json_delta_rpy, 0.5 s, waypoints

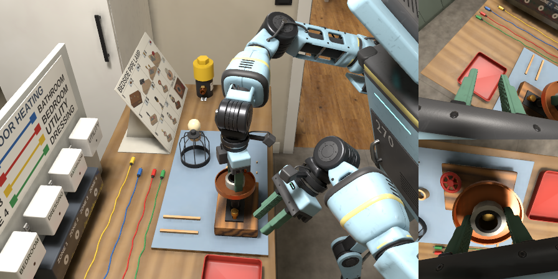R 526 -20 176, 0 1 -100, -7 100 1, 50. L 506 177 240, 70 7 -71, 9 -100 -1, 35. Base. Camera 680 700 927, -10 -76 -64, -99 16 -4

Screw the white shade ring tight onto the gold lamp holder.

{"right": {"position": {"x": 0.6, "y": 0.7, "z": -0.1}, "rotation": {"roll": 0.5, "pitch": -0.5, "yaw": -62.8}, "grip": 0.36}, "left": {"position": {"x": 0.3, "y": 0.3, "z": -0.8}}, "base": {"forward": 0.1, "left": 0.1, "turn_left": 0.0}}
